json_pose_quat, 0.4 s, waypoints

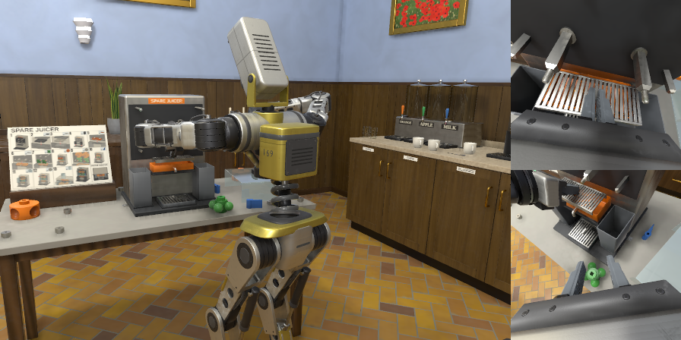R 480 -143 287, 54 36 -76, 56 -83 0, 40. L 670 25 245, 77 -17 -61, -21 -98 0, 5. Base. Camera -953 861 565, 76 -62 -21, -63 -78 2
{"right": {"position": [0.480, -0.143, 0.287], "rotation": [0.099, -0.897, -0.277, -0.329], "gripper": 0.040}, "left": {"position": [0.670, 0.025, 0.245], "rotation": [0.048, 0.893, -0.095, 0.437], "gripper": 0.005}, "base": [0.000, 0.000, 0.000]}

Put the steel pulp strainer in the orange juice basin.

{"right": {"position": [0.480, -0.143, 0.286]}, "left": {"position": [0.680, 0.024, 0.243], "rotation": [0.047, 0.892, -0.095, 0.439], "gripper": 0.000}}
